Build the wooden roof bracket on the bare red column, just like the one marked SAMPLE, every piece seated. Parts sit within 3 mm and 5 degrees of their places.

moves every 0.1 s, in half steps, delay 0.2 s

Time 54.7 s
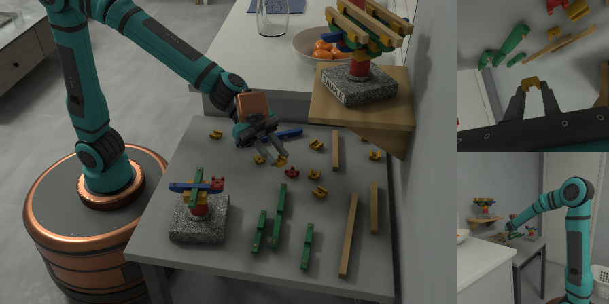C541 R514673443549539422586492550027

R383432418519548512500
R381444417519548510500
R377454416520546509500
R375472417518544508500
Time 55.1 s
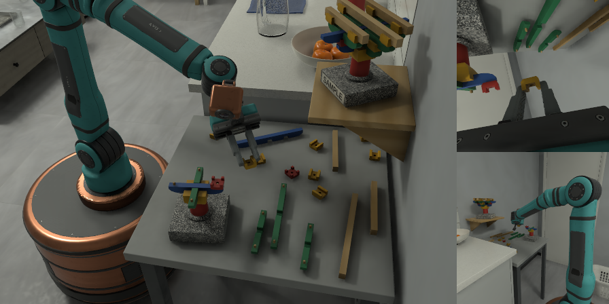C541 R493661428522550416597494522027

R376486417519542506500
R390502427517538505500
R406510439514532504500
R437518460509522504500
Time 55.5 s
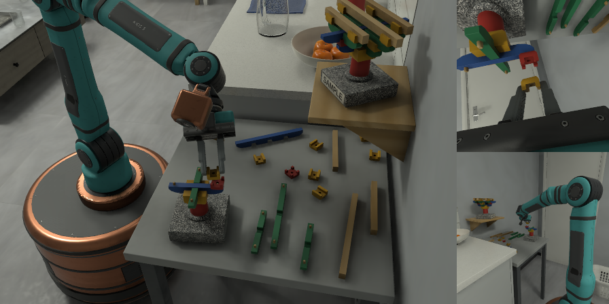C541 R475658416503558419600496501027

R462522477
R482518490502506501500
hold
hold
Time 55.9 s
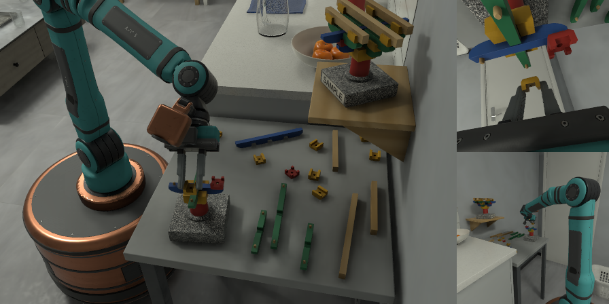C541 R465662409492562422599498489027

hold
hold
R499508502
R499518502
R499524502
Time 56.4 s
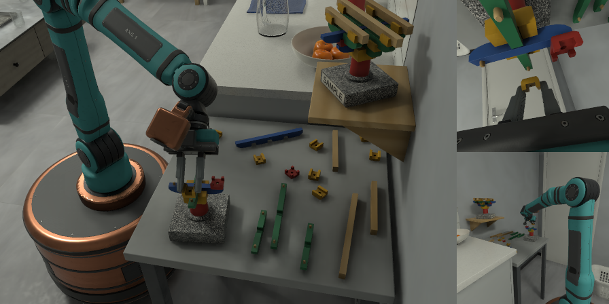C541 R465663409492562422599498488027

R497520501
R497514501
R497510501
R499506502
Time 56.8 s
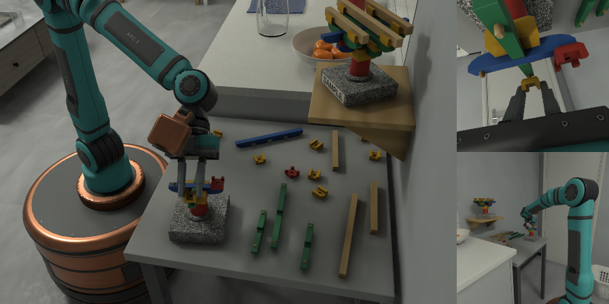C541 R465667409492562422599498488027

R499504502
hold
hold
hold
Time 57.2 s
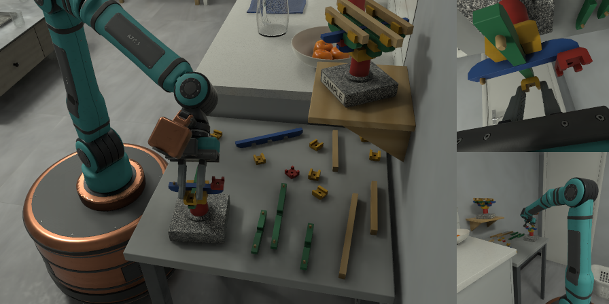C541 R465668409492562422599498488027

R499488502
R497480501
R498478499
R497484497500500500500
hold
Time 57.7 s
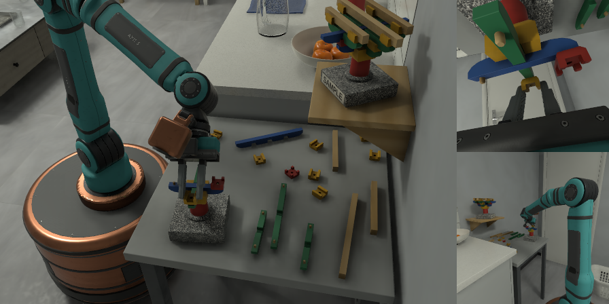C541 R465667409492563422599498488027

hold
hold
hold
R497500501
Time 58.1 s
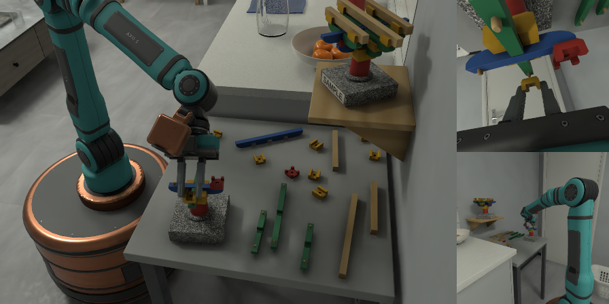C541 R465666408492563423599498488027

R497504501
R497508501
R499510502
R498508504
R498506504
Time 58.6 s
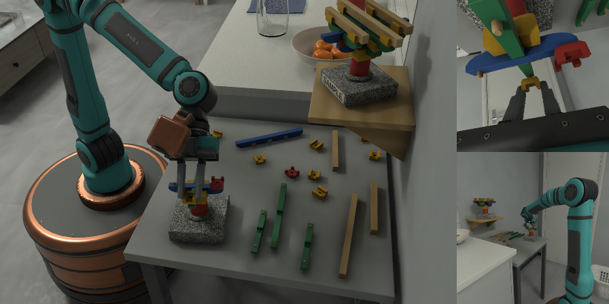C541 R465667408492563423599498488027

hold
hold
hold
hold
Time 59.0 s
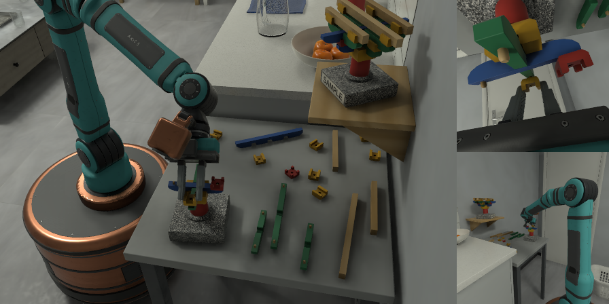C541 R465668408492563423599498488027

R499492502
R499488502
R499484502
R497482501
R498484499
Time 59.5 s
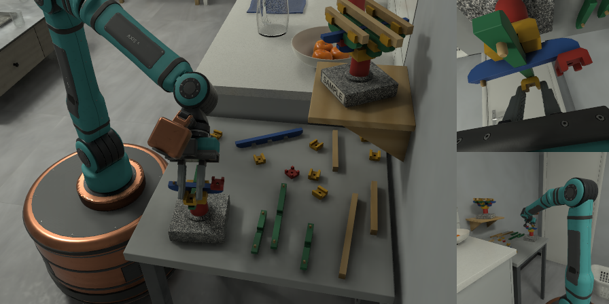C541 R465667408492563423599498488027

R498486499
R497490501
hold
hold
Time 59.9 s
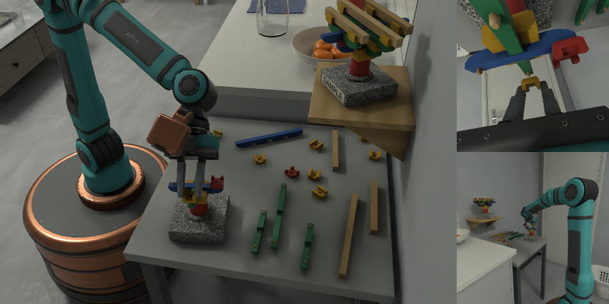C541 R465665408492563423599498488027

hold
R500502504
R500508506
R500512506
R498512506
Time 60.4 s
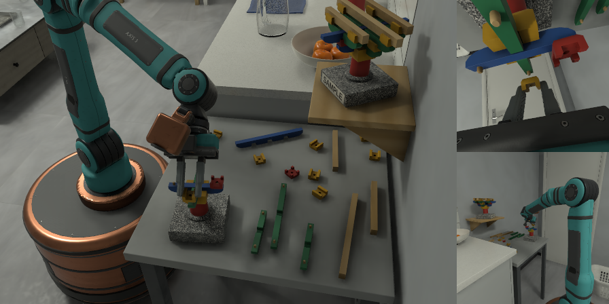C541 R465665408492563423599498488027

R498508504
R498506504
hold
hold
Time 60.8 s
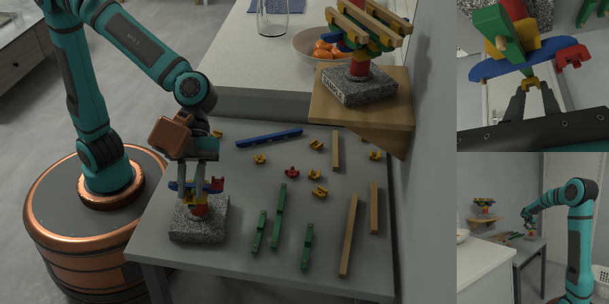C541 R465668409492563423599498488027

hold
hold
R499494502
R499488502
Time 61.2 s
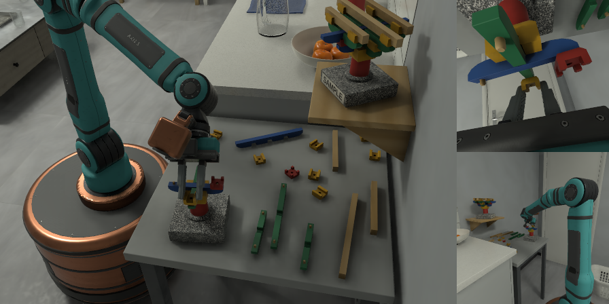C541 R465668409492563423599498488027

R499484502
R497484501
R497484501
hold
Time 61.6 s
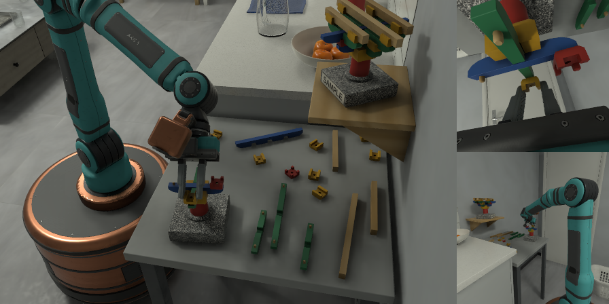C541 R465667409492563423599498488027

R499490502
hold
hold
hold
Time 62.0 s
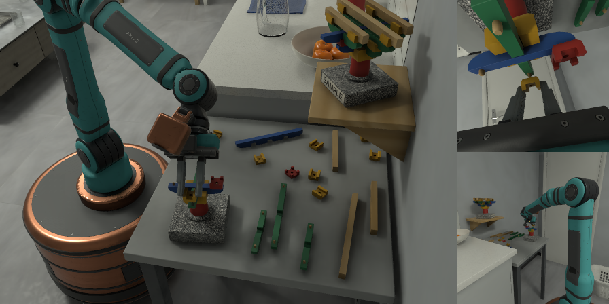C541 R465666409492563423599498488027

R497502501
R497506501
R497510501
R499510502
R499508502
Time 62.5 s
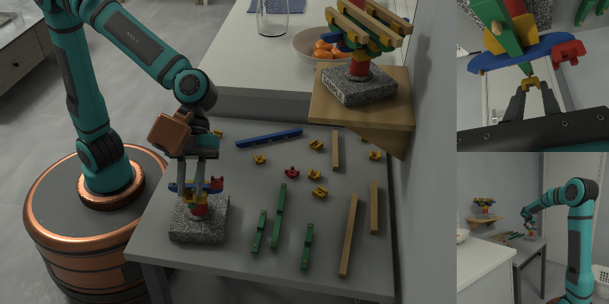C541 R465666408492563423599498488027

R499506502
hold
hold
hold
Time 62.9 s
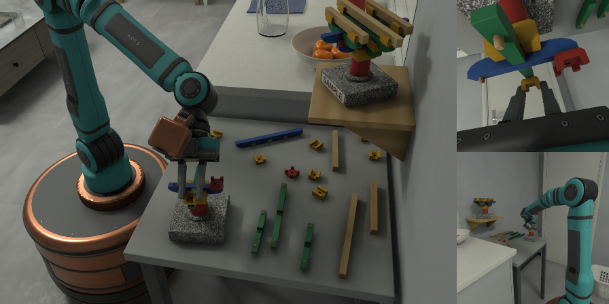C541 R465668408492563423599498488027

R497498501500500500510
hold
hold
R498496504
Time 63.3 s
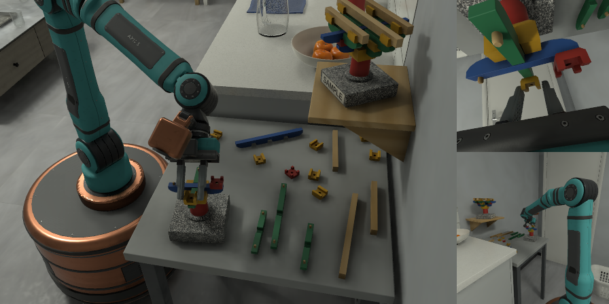C541 R465668408492563423599498488037

R498494504
R499480502
R501466503
R507458514503496499500
R517462531507492499500
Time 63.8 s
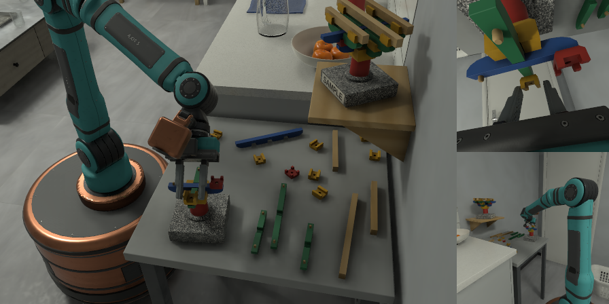C541 R465667408492563423599498488037

R533472560513486499500
R551486585520478500500
R566502602524472499500
R574520607529468499504
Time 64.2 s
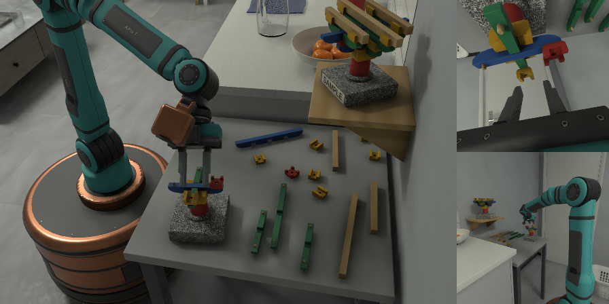C541 R470662416497567426600498494037

R577538606530468502500
R580554603532466502504
R581566602531466504500
R582574600533466505500
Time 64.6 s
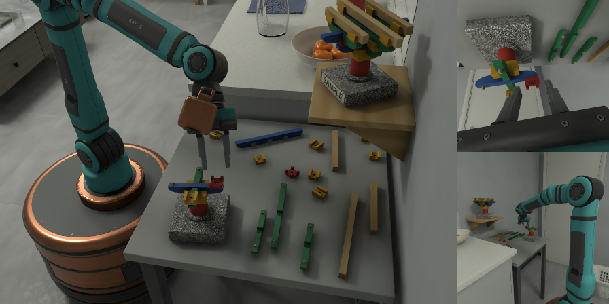C541 R480666430507577436600499509042

R580576599532466507500
R579578596531468509500
R579578596528468510500
R577578595528468512500
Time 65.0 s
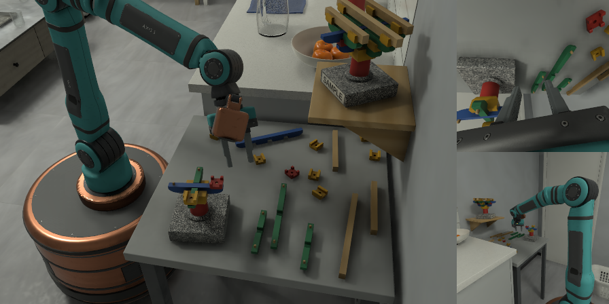C541 R494677446514587452596499527042

R578578594528466512500
R577576589527468514500
R574568577525472513500
R568556561521476511500
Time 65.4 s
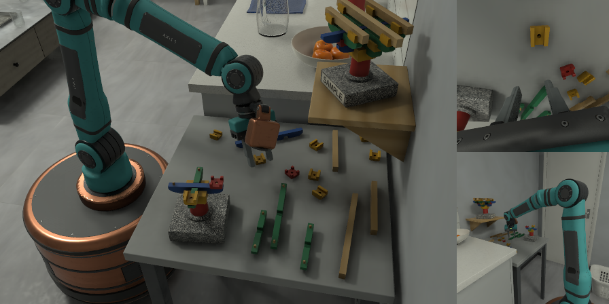C541 R507690461516594469590500544042

R553540538516482509500
R541524517510488507500
R524510504
R511504500
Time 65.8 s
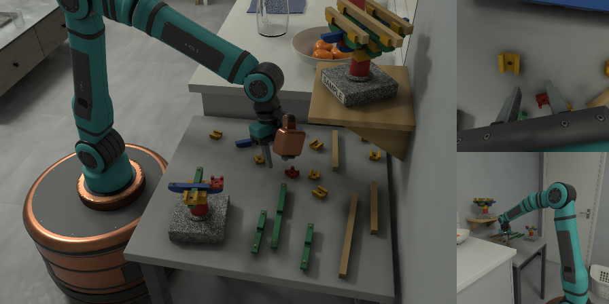C541 R517699470513597481583500555042

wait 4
R499498502
hold
hold
R507500490
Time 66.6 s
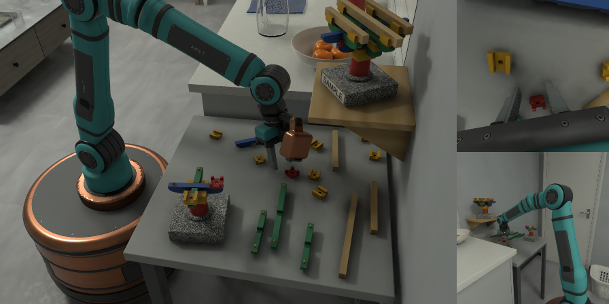C541 R520700470512598483582500557042

R516500478
R522502468
R526504465
R522502468
R520500474
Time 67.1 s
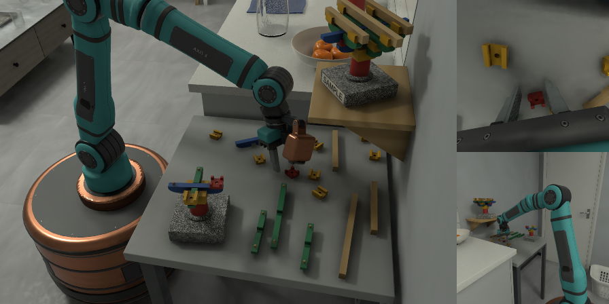C541 R522701467512598483582500557042

R512500481
R507500488
R503498493
R501498498
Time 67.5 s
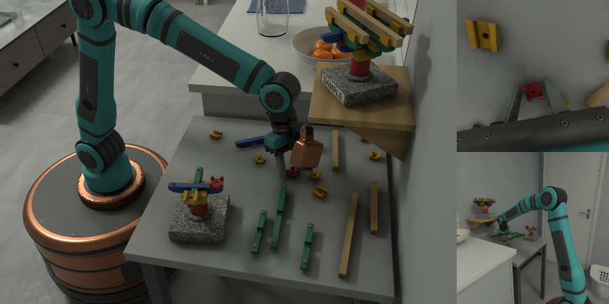C541 R525702462512598483582500557042

hold
R499496502500498500460
R499496502500498500460
R499496502500500500466
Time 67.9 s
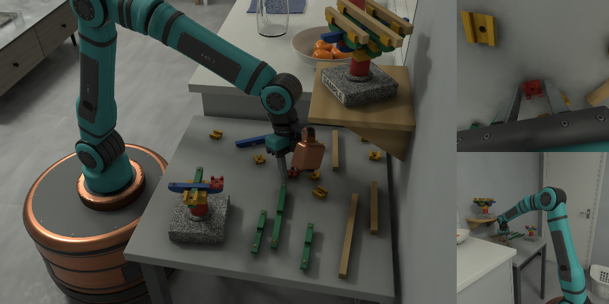C541 R526702461512598483582500557042

hold
hold
R496492505
R492486509
R484480522
